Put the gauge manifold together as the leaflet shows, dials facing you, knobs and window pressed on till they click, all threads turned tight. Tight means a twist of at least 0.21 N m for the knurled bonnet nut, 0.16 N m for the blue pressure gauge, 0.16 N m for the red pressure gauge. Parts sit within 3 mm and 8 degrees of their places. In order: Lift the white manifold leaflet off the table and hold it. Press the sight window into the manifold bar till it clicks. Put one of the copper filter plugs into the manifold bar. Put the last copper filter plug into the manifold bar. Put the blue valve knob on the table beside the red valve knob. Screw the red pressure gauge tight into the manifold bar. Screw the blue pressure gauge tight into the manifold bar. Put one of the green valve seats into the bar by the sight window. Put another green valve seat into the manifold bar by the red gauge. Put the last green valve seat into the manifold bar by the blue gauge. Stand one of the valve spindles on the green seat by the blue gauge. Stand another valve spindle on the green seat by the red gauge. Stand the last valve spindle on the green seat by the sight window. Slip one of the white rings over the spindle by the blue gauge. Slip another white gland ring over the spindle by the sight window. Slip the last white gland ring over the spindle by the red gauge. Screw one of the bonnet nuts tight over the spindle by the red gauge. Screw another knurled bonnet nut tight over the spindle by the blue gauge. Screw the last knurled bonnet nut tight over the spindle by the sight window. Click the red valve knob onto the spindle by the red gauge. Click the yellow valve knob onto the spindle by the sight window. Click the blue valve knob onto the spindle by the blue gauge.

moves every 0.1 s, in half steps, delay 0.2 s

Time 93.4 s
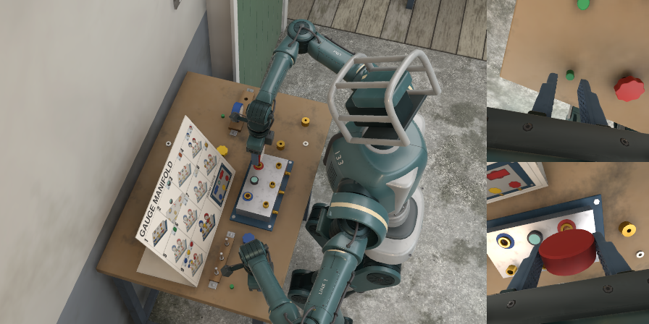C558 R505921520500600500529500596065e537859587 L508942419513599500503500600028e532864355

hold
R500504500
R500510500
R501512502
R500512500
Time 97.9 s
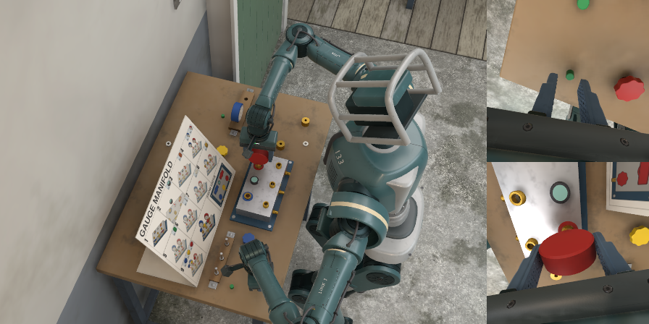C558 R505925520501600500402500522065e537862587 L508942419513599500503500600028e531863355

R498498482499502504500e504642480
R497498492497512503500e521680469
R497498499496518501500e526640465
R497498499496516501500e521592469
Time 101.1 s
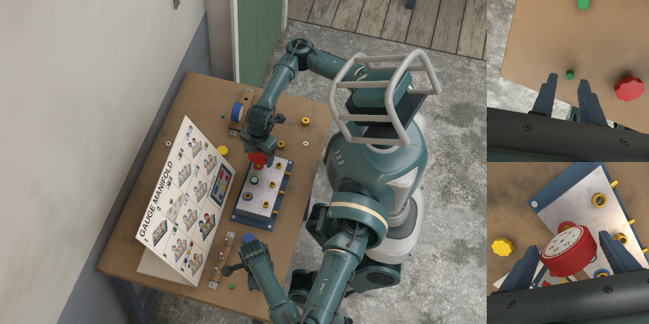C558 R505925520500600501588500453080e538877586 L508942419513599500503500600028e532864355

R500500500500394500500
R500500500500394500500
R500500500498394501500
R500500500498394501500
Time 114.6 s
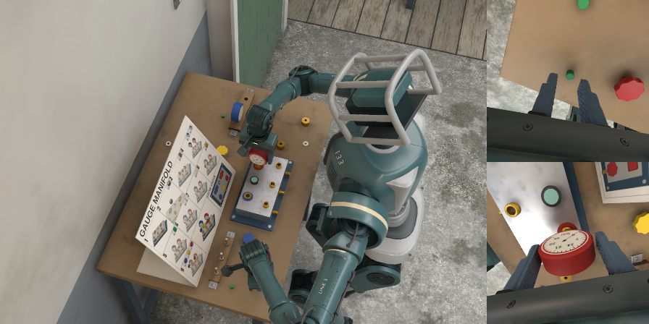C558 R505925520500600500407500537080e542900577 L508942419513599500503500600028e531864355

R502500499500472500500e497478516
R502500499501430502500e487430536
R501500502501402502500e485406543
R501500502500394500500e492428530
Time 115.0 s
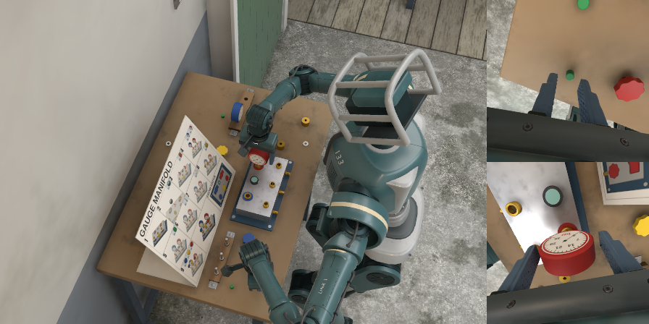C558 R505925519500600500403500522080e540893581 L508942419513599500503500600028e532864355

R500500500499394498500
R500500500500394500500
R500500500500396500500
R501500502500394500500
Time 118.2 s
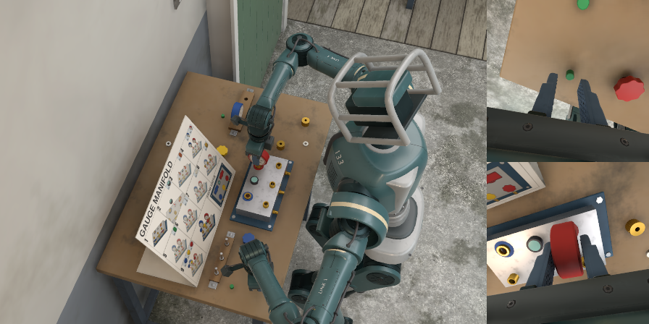C558 R505925520500600500536500593026e538873587 L508942419513599500503500600028e532864355

R500500500500528500500
R500500500500570500500
R500500500500598500500
R500500500500606500500e500502500
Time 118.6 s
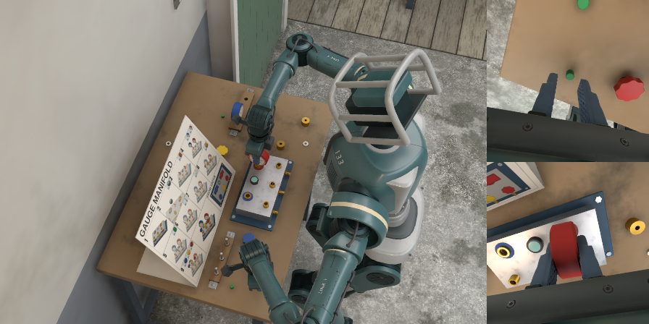C558 R505925520500600500549500587026e538874587 L508942419513599500503500600028e532864355

R500500500500606500500
R500500500499606498500
R500500500499606498500
R499500498500606500500
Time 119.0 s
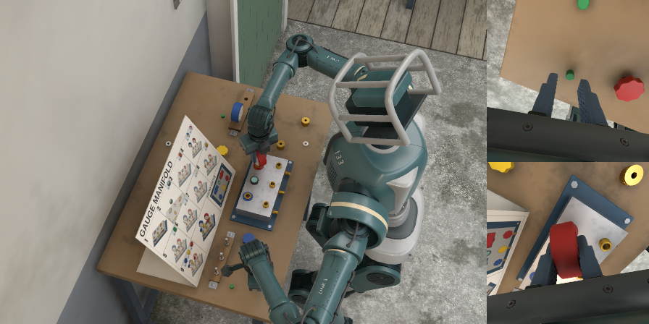C558 R505925520500600501596500528026e538875586 L508942419513599500503500600028e532864355

R499500498500606500500
R499500498500606500500
R499500498499606498500
R499500498499606498500
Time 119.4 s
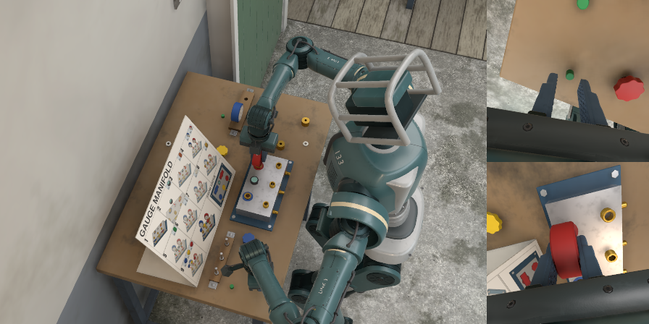C558 R505925520500600501587500451026e538877586 L508942420513599500503500600028e532864355

R499500498500606500500
R499500498500606500500
R499500498497606499500
R497500499497606499500
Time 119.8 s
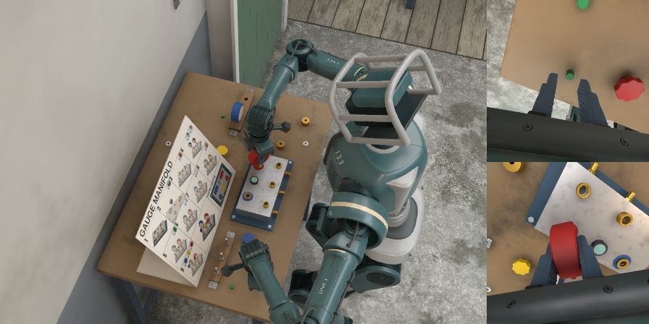C558 R505925520500600501528501404026e538879586 L508942420513599500503500600028e532864355

R497500499499606498500
R497500499497606499500
R498500501497606499500
R498500501497606499500
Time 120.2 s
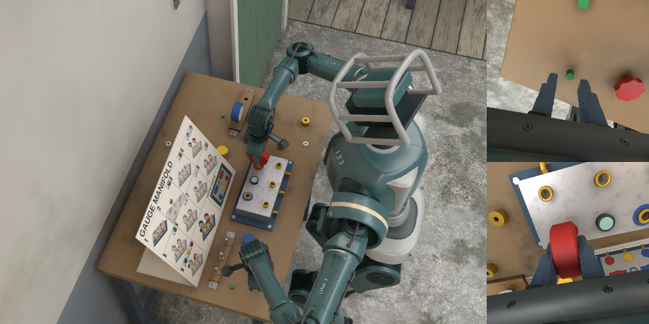C558 R505926520500600501443501418026e539882585 L508942419513599500503500600028e532864355

R498498501497608499500
R498498501497606499500
R498498501498586501500
R498498501498554501500
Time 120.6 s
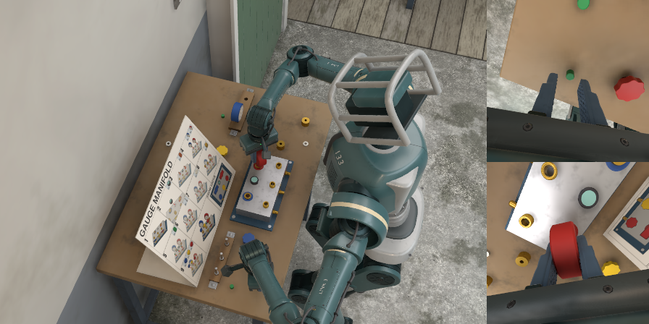C558 R505926520500600501404500472026e539885584 L508942419513599500503500600028e532864355

R498498501498534501500
R498498501498530501500
R498498501498530501500
R498498501498528501500
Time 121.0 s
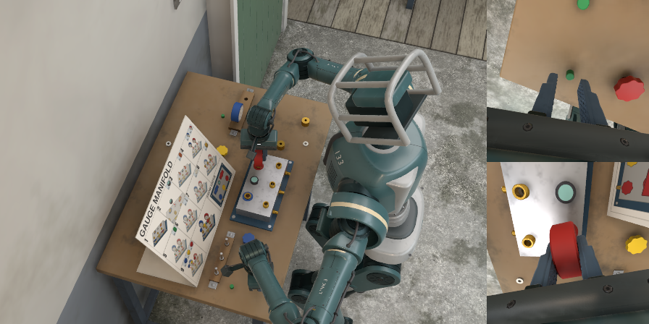C558 R505926520500600501401500510026e539887584 L508942419513599500503500600028e532864355

R497498499498526501500e504522492
R497498497498526501500e514584461
R497498499498522501500e518594455
R498498501
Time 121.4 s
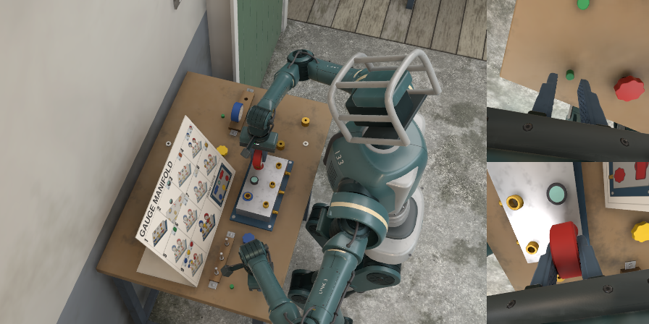C558 R505926520500600501404500529026e541895580 L508942420513599500503500600028e532864355

hold
hold
R498498501500508500540
R498498501500508500540
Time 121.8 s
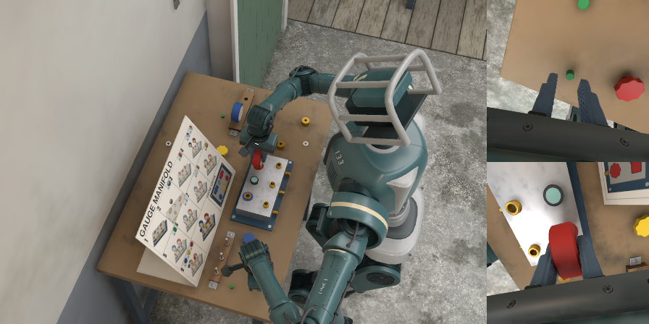C558 R505926520500600500406500533026e542900577 L508942419513599500503500600028e532864355

R498498501498506501540
R502500499498502501540
R502502499500502500536
hold
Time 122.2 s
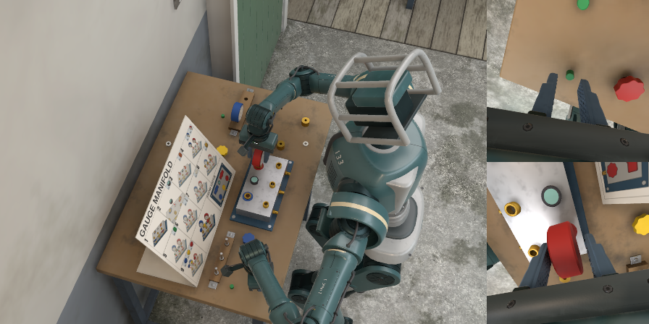C558 R505925520500600499407500536053e542900578 L508942419513599500503500600028e532864355

hold
hold
R500498500
R499484503500490500500
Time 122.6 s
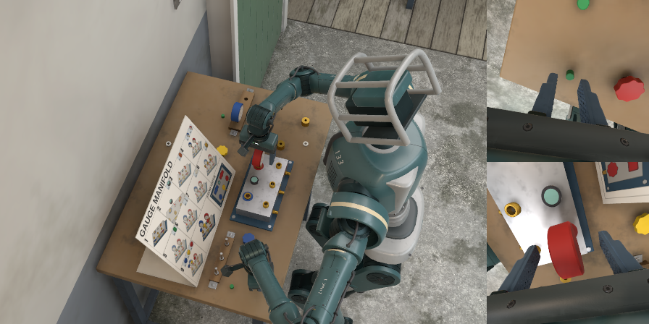C558 R505926520500600500407500536080e542901577 L508942419513599500503500600028e532864355

R498466505500474500500e486468509
R496462514500446500500e486432532
R491468524500418500500e491394554
R488476534500402500500e501378559
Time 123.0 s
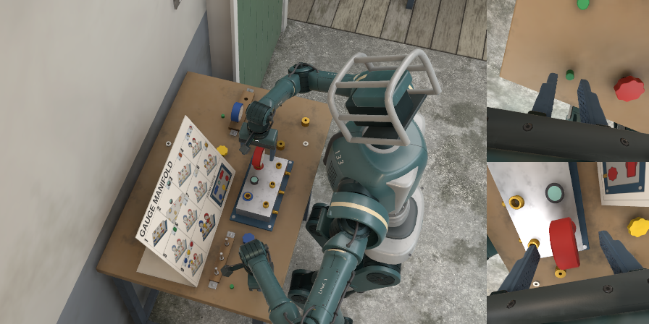C558 R504919522500600500400500508080e540893581 L508942419513599500503500600028e532864355

R488484538500400500497e512406547
R487490541500398500500e518448532
R486494539500398500500
R486496539500398500500
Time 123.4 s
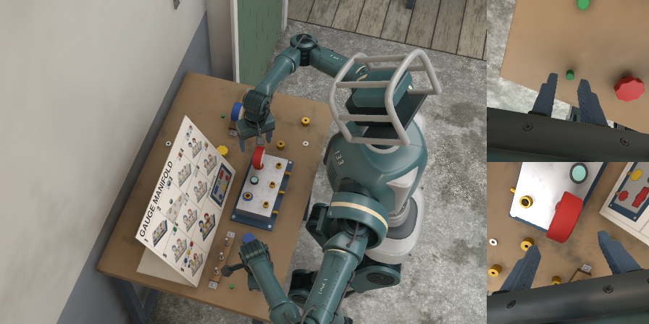C558 R502916529500600500416500446077e542874591 L508942419513599500503500600028e532864355

R486498539501398502500
R486498539501398502500
R486500539500398500500
R486502539500398500500
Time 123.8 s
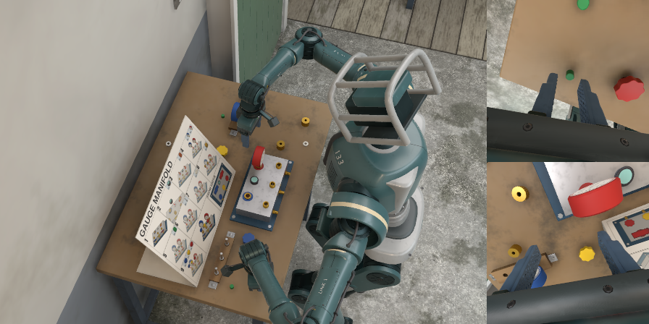C558 R499915537500600500475500403077e545872594 L508942419513599500503500600028e532864355

R486502539501398502500
R486502539501398502500
R486502539500398500500
R486504539500398500500
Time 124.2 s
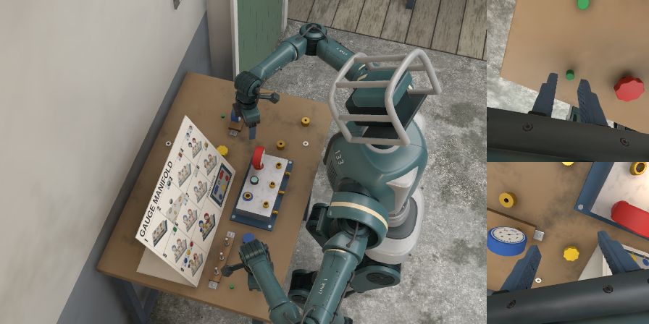C558 R496916545500600500549500413077e549871597 L508942419513599500503500600028e532864355

R485504537500398500500
R486502539501398502500
R486502539501398502500
R486502539500398500500
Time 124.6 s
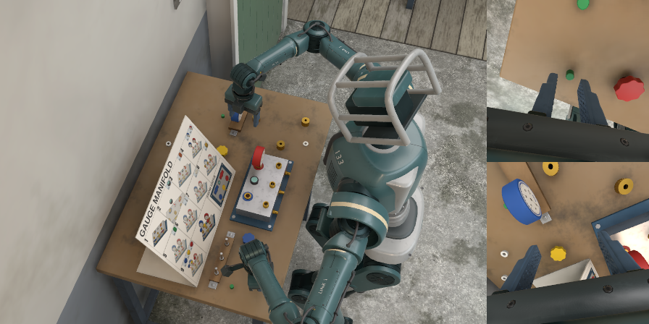C558 R493916554500600500595500469077e551871599 L508942419513599500503500600028e532864355

R485504537500398500500
R486504539500398500500
R486504539501400502500
R486506539501398502500
